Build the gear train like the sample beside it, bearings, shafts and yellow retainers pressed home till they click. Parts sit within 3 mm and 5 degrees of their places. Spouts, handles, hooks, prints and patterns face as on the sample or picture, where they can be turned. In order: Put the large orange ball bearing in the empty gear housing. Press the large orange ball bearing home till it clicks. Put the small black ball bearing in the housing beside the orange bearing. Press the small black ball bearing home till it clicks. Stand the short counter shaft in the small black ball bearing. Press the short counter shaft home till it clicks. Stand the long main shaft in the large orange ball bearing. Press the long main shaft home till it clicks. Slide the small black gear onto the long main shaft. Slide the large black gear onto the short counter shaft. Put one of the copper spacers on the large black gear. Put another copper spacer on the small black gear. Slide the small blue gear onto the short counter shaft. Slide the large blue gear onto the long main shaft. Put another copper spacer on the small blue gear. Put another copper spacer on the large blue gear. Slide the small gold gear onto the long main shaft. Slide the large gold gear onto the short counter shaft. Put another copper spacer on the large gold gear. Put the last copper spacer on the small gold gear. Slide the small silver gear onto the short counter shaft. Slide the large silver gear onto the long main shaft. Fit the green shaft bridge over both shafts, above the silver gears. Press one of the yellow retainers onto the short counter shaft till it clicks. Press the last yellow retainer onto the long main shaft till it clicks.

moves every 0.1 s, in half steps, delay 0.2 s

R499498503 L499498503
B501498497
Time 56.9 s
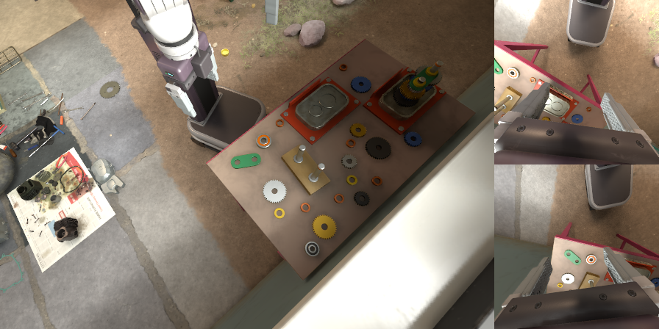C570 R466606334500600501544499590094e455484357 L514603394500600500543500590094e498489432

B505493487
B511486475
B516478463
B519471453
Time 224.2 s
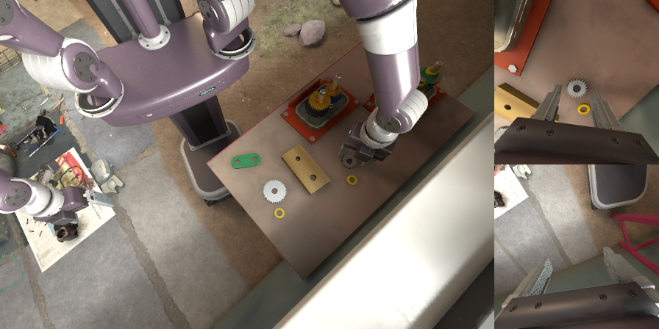C570 R380653276500600501591499542094e386531301 L564652310501600500588499452055e527545343

L498522501
L499514503
L499508503
hold
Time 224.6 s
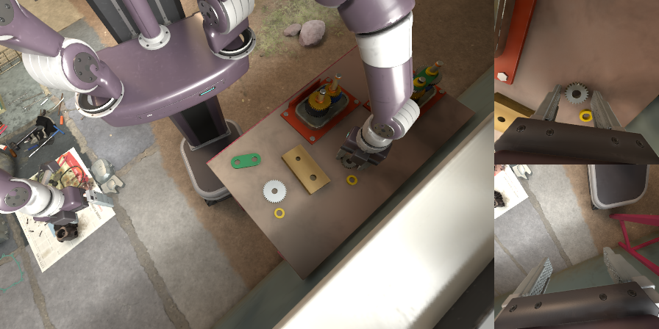C570 R380653276500600501591499542094e386531301 L564658310500600500585499448055e528549341

hold
hold
L498498501500500500460
L498500501500500500460
L500500500499500498460
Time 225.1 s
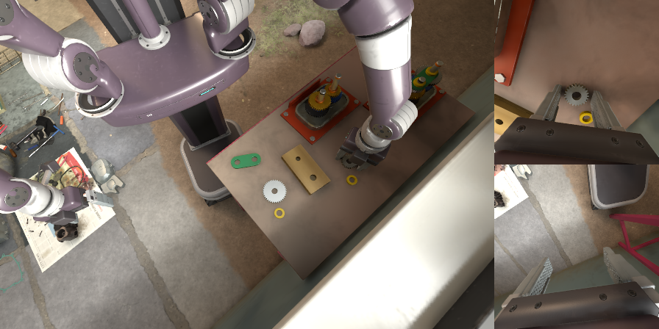C570 R380653276500600501591499542094e386531301 L564658310501600500585499448055e529550341

L501500502499500498490
L499494503500500500490
L498482504500500500490
L494466513
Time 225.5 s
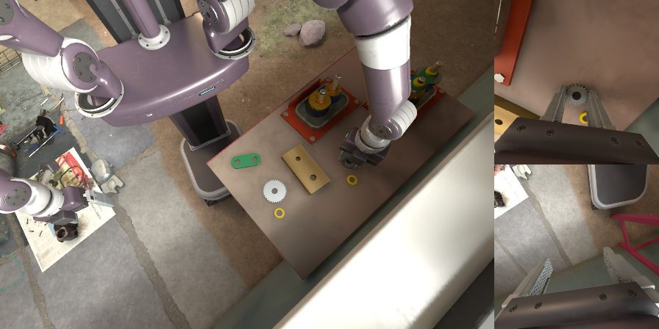C570 R380653276500600501591499542094e386531301 L564658310501600500585499448038e529550341

L485448529
L477438544
L470436556501498502500
L468438564
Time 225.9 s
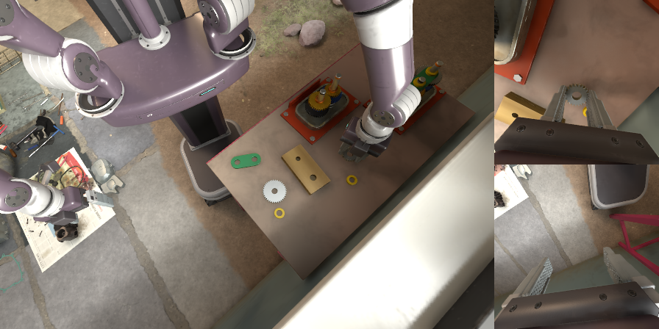C570 R380653276500600501591499542094e386531301 L562650314502600499585498448038e526543345

L468442567501498502500
L466444568501498502500
L464446569
L463448570503498501500
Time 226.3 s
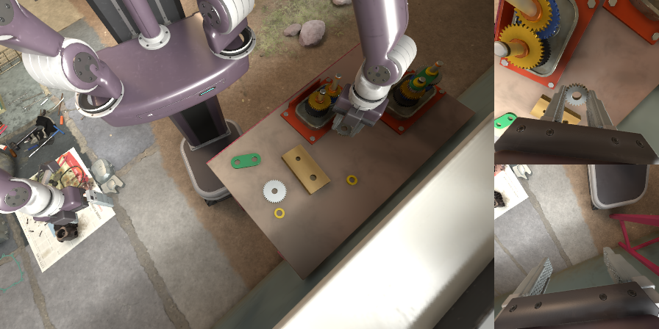C570 R380653276500600501591499542094e386531301 L555637328501600499586498449038e518530356

L464452572
L466462568501498502500
L469476561
L478492546
